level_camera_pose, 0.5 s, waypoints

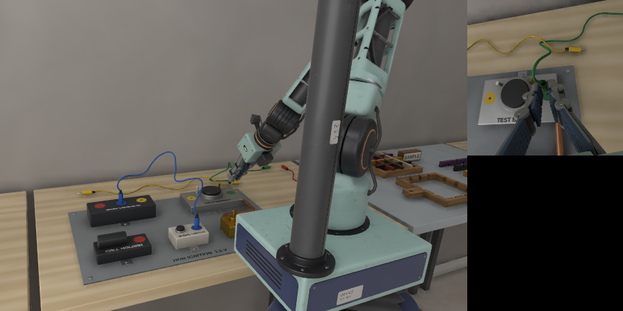R 31 433 1129, -38 77 52, 81 0 58, 11. Base. Camera 524, 2 31 95, 100 -6 0
R508608532462577552581500558011 B500500500

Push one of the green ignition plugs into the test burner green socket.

R508610532464577552581499558000
